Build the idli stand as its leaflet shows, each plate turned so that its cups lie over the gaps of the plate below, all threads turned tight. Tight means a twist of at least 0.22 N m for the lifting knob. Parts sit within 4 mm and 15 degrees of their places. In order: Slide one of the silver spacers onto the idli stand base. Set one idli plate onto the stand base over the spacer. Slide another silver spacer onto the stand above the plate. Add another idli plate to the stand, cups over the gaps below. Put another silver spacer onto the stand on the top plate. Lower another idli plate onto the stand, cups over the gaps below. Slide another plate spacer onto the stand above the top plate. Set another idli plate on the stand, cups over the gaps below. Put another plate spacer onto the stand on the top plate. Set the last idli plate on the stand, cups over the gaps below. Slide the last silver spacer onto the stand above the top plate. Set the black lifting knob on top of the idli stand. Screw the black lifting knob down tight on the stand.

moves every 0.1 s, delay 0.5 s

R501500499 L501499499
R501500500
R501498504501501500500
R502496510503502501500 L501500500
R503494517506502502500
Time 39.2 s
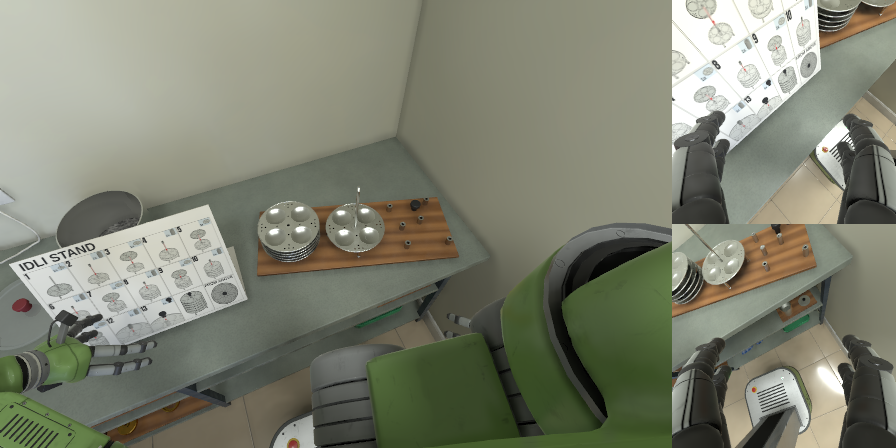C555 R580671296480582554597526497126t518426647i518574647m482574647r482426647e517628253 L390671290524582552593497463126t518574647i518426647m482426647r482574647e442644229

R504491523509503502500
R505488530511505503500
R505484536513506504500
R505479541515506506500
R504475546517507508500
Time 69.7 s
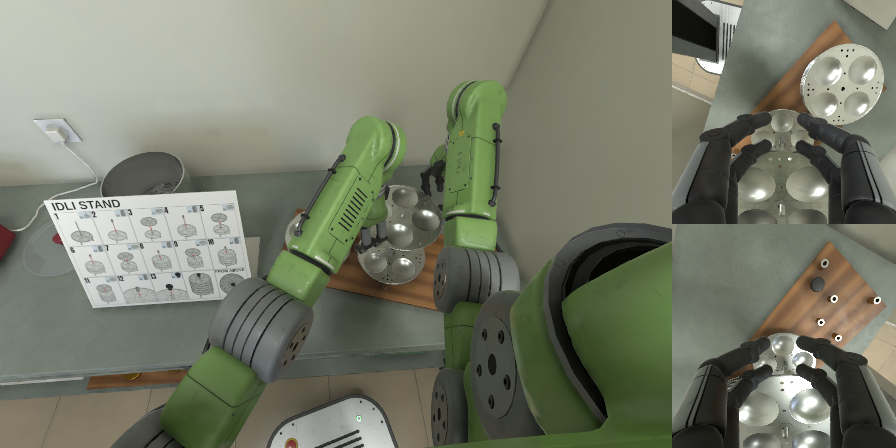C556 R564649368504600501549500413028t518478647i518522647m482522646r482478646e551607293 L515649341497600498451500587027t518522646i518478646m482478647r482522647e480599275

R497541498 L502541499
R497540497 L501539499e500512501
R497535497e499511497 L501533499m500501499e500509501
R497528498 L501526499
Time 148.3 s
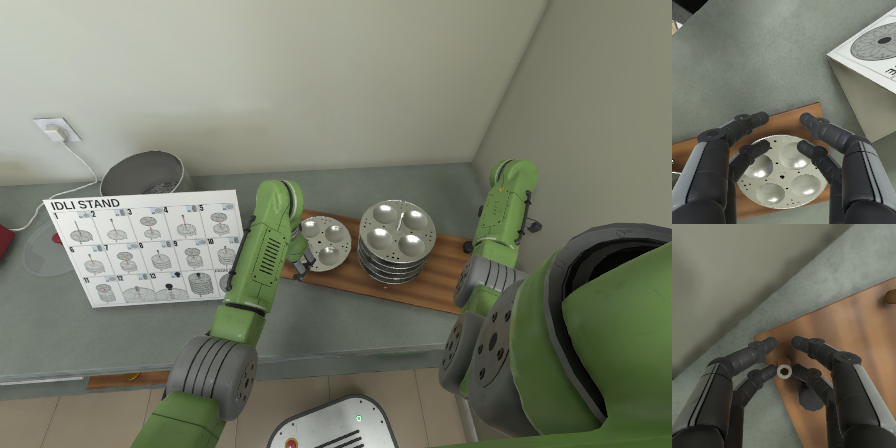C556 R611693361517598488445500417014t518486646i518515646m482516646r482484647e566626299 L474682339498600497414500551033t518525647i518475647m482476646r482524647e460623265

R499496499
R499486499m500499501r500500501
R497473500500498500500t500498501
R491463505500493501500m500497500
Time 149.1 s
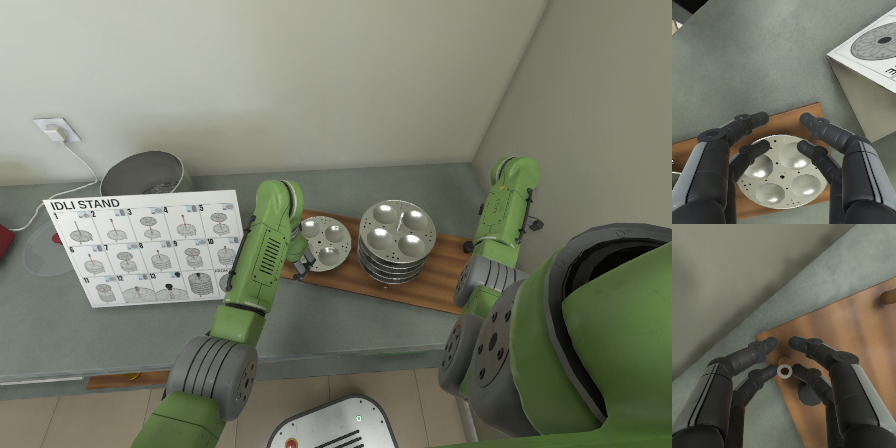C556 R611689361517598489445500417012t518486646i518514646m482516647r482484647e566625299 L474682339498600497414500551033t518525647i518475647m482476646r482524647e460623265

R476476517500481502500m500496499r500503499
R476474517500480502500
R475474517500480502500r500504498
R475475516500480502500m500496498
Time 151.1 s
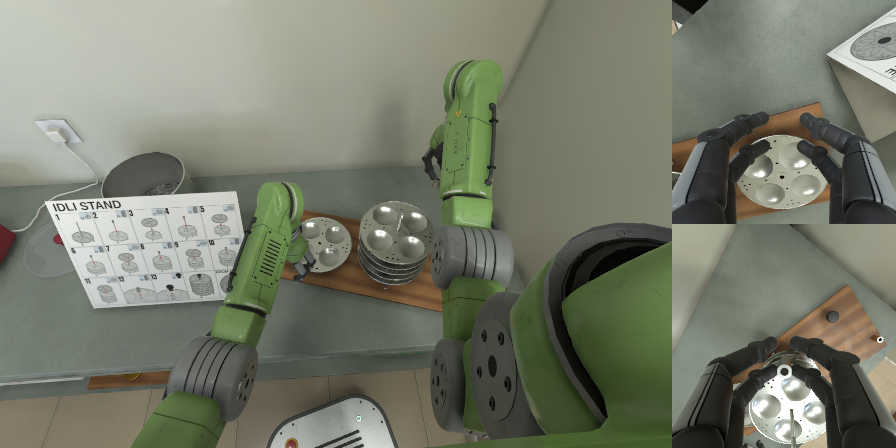C556 R565641380509599511571502429012t518486646i518514646m482515647r482485647e550605300 L474683339498600497414500551033t518525647i518475647m482476646r482524647e460623265

R478490478501480499500e494509485 Le500501501
R477489478501481499500e495507485 Le500498501
R477490478501481499500e495506486 Le500497501
R478492479501481499500r500507498e496502485
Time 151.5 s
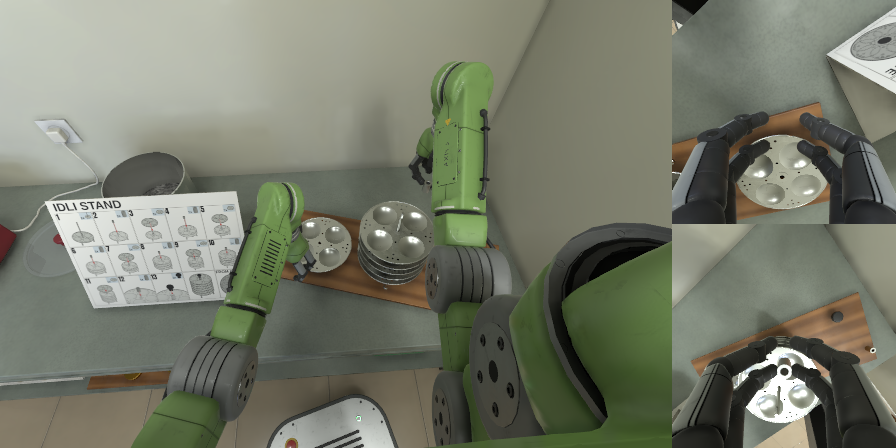C556 R556637374507599515586502448012t518486646i518514646m482515647r482485647e548605294 L474683339498600497414500551033t518525647i518475647m482476646r482524647e460623265

R480494481501482499500e496501484
R485505486500487500500
R491514491499493500500
R496513496m500493498
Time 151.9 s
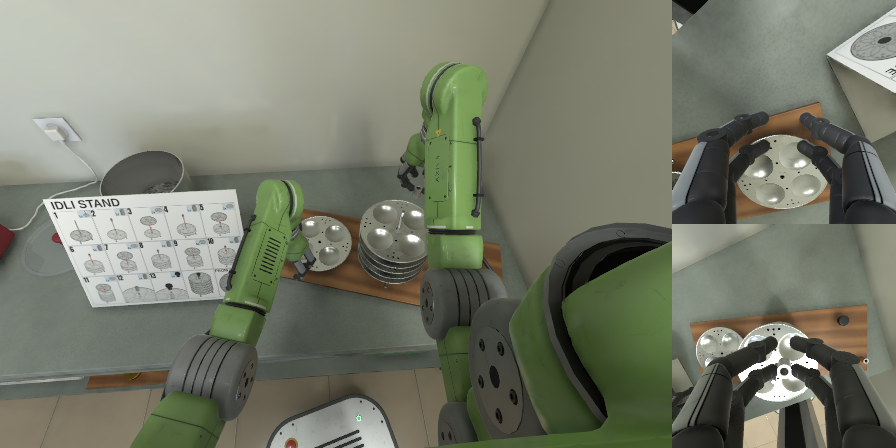C556 R547632365504598520597501475012t518486646i518514646m482514647r482485647e545607286 L474681339498600497414500551033t518525647i518475647m482476646r482524647e460622265

hold
hold
hold
R500499498m500492498r500507497
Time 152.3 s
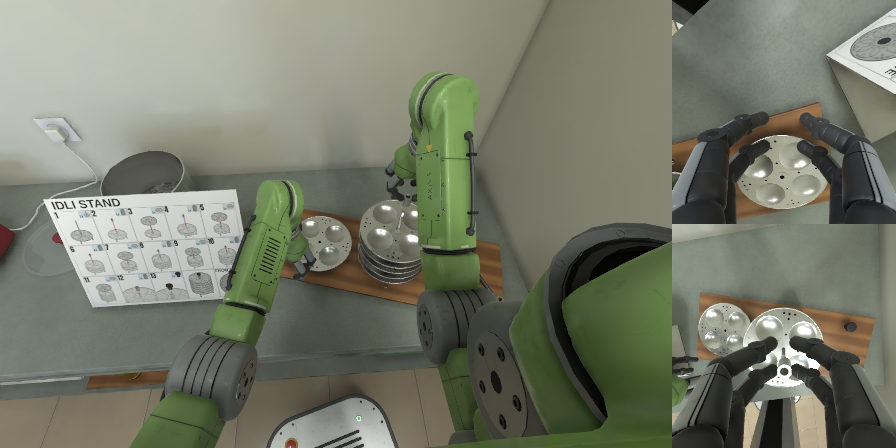C556 R540632359501598521600500496012t518486646i518514646m482515647r482485647e544609280 L474682339498600497414500551033t518525647i518475647m482476646r482524647e460622266

hold
Rr500508497
Rm500492497
hold
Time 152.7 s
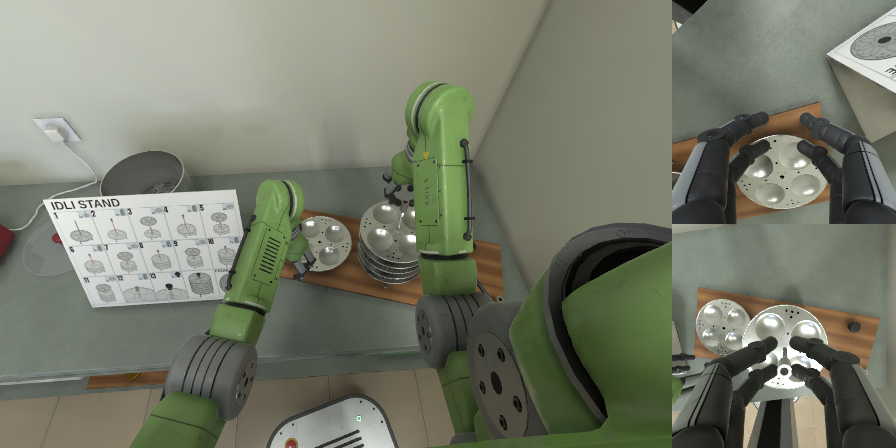C556 R540634359501598521600500497012t518486646i518514646m482515647r482485647e544611278 L474682339498600497414500551033t518525647i518475647m482476646r482524647e460622265

hold
R500503498
R500506498
R500507499m500492496
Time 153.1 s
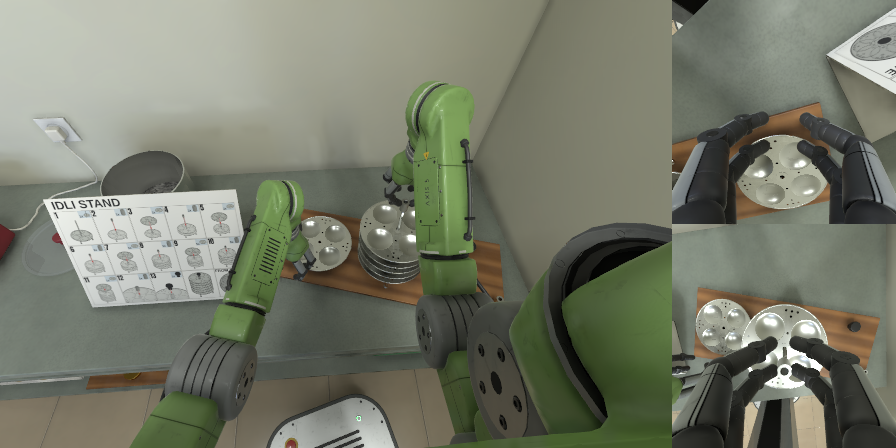C556 R540634359501598521600500497012t518486646i518514646m482515647r482486647e544611279 L474682339498600497414500551033t518525647i518475647m482476646r482524647e460622265

R500506499
hold
hold
R499499499
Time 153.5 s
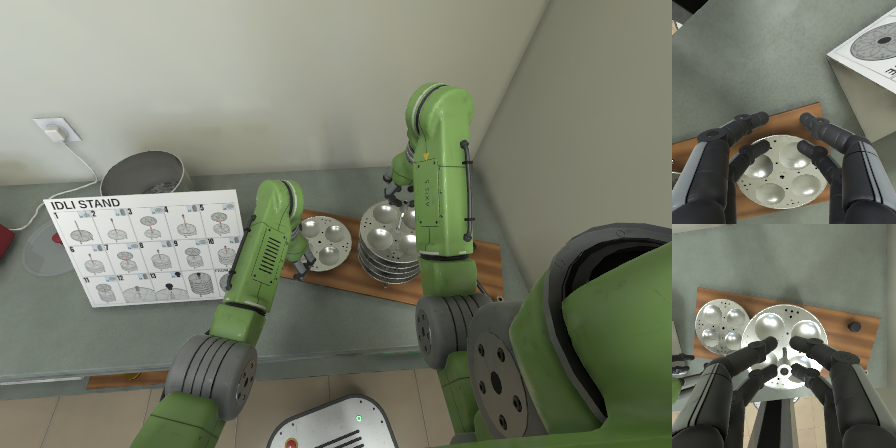C556 R540635358501598521600500497012t518486646i518514646m482514647r482486647e544611278 L474682339498600497414500551033t518525647i518475647m482476646r482524647e460622265

hold
hold
Rr500508497
R500500498
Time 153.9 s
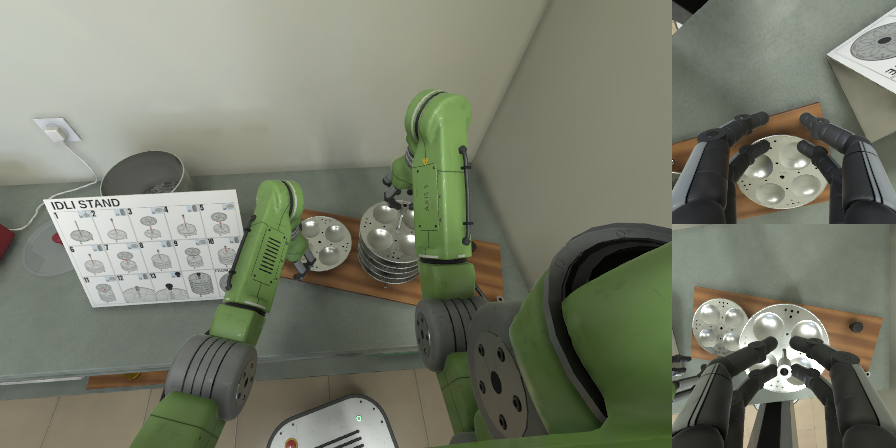C556 R540637359501598521600500497012t518486646i518514646m482514646r482486647e544613278 L474682339498600497414500551033t518525647i518475647m482476646r482524647e460622265

R500506498
R499512498
R499518499
R499522499m500491497r500509497
R500525499
R500525499
R500521499501500500500
